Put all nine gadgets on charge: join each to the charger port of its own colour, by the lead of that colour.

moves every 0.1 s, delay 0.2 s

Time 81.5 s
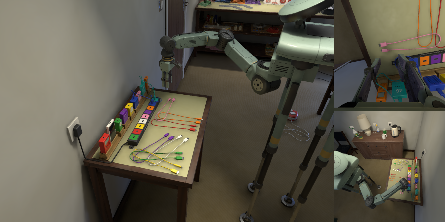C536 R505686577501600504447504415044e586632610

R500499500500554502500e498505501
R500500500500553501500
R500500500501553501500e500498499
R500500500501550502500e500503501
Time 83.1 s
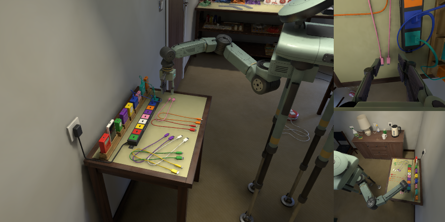C536 R505702577501600504407500536044e585639613

R500502500
hold
hold
R501508504500505500478
R502517506500509500500
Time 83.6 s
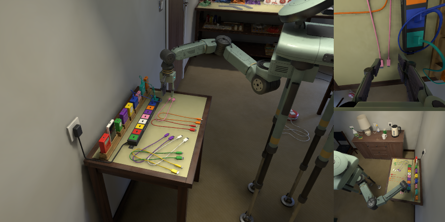C536 R505704577501600504407500536044e585641613

R501521506500510499500
R501521504500508499500
R500517501500505500500
R500513501
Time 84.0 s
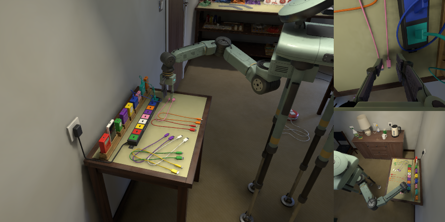C536 R505710579502600504411500546031e585644614

R500508500
R501508500500500500478
Re500499500
hold
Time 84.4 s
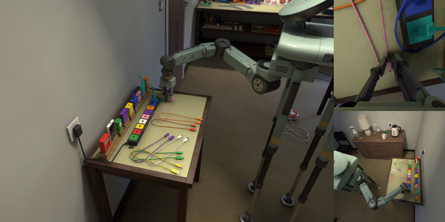C536 R505714579503600504413500550021e585646615

hold
hold
hold
hold
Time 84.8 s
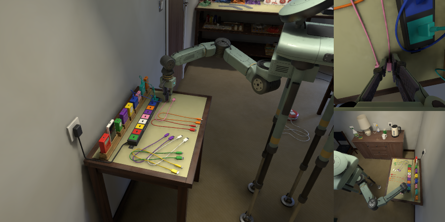C536 R505715579502600504413500550012e585646615

hold
R500494500
R500482500
R500471500
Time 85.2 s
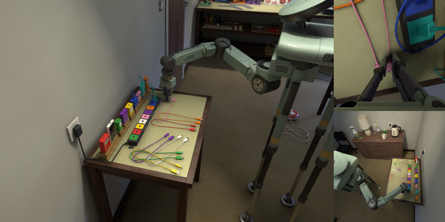C536 R505715579502600504413500550011e585646615

R500466500e502482496
R500472500
R500480500500496500500
R500490500500478499500
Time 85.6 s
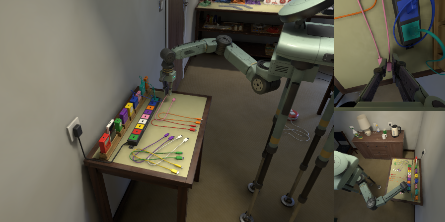C536 R505702579502600504413500550011e586641614

R500497500500460498500e498505500
R500501500499453498500
R499500500499451498500e499508502
R500500500499451498500
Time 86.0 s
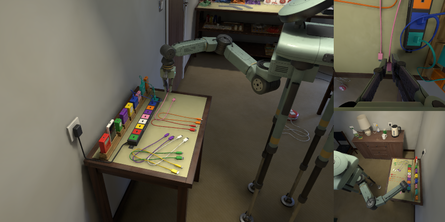C536 R505699579502600504401502511011e586640614

R500500500499451498500e498507501
R500501500499451499500
R500500500500450499500e499506501
R500500500500450498500
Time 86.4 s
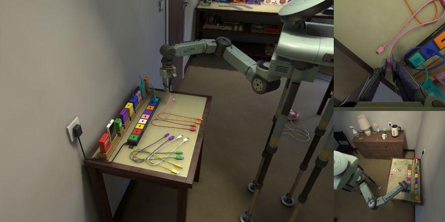C536 R505699579502600503420504440011e585643614

R500500499499451498500e498505500
R500501500499451498500
R500500501500450498500e498505500
R500500500499450498500
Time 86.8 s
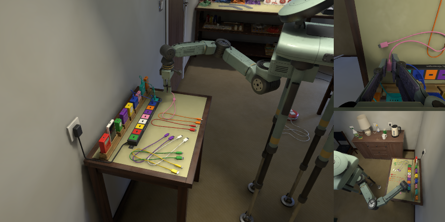C536 R505699579502600504483504402011e585646615

R500500500499451498500e500505501
R500500500499450499500
R500500500499450499500e500505501
R500501500499450498500
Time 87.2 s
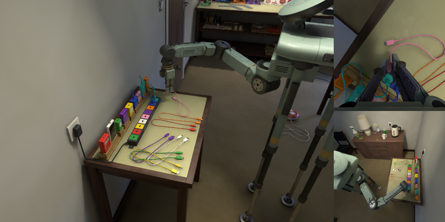C536 R505699579502600504555502417011e584649615

R500500500500450498500e500502500
R500500500500450499500
R501498500499453499500
R507489499500471499500e504496502
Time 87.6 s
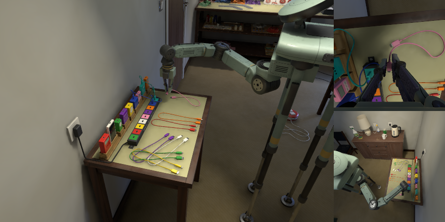C536 R505699579502600504597499478011e584651615

R513479498502488501500e512477503
R517471498506493505500e520465504
R519469498509491508500e524468505
R519469498511489509500e524475505
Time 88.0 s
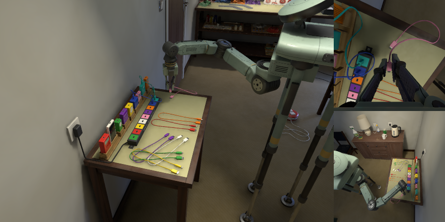C536 R509692579499600507599500516011e587648616

R518470498511489509500e524478504
R517470498511489510500e524481504
R516471498511489510500e521490505
R515473499511489510500e520494505
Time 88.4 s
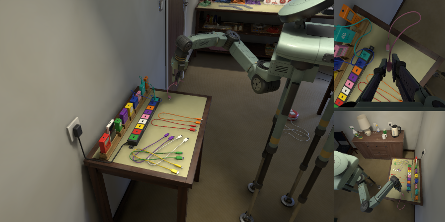C536 R517679578482596521594510532011e597636619

R515474499511490510500
R515474499511490509500
R514473498512489509500
R514473498512489510500
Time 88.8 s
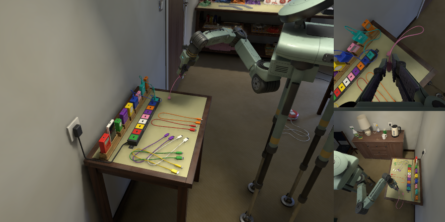C536 R524666578463587532585518550011e607631621

R513474499511489510500
R511473499511489510500
R510472499511489510500e524498503
R510472499512489510500
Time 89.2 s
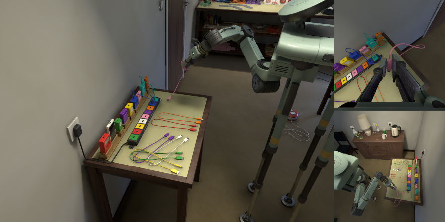C536 R530654577444573538572520567011e617629623

R509471499511489510500
R508470499511489510500
R507469499511489510500
R506468499511489510500
